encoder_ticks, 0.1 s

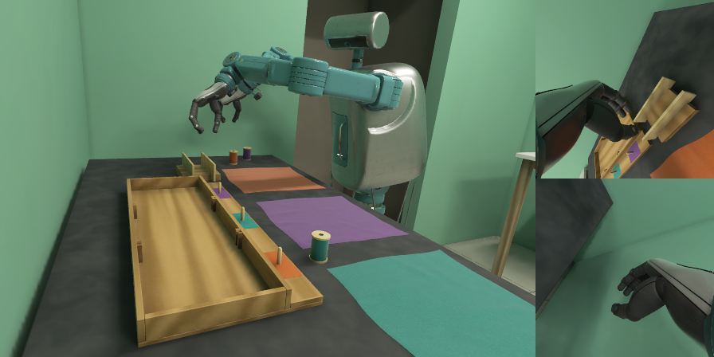R joints 127 13 -111 96 69 -88 74, 587 -99 937, 0 -42 -91, 100 0 1, 26, tips 15 26 124, 24 67 125, 6 68 126. L joints 110 32 -89 86 51 -101 58, 638 265 946, -13 40 -91, -95 -32 0, 27, tips 15 -26 125, 24 -68 126, 6 -68 126. Torso joints 185. Base. Camera 554 1261 1087, -10 -96 -28, -99 8 7
3493,2201,784,3140,2837,1051,2892,26,15,26,124,24,67,125,6,68,126,3295,2413,1032,3032,2629,896,2713,27,15,-26,125,24,-68,126,6,-68,126,185,0,0,2048

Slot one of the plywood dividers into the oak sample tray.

3493,2201,784,3142,2836,1051,2893,26,15,26,124,24,68,125,7,68,125,3283,2415,1029,3036,2621,902,2722,27,15,-26,125,23,-67,125,6,-68,125,185,0,0,2048
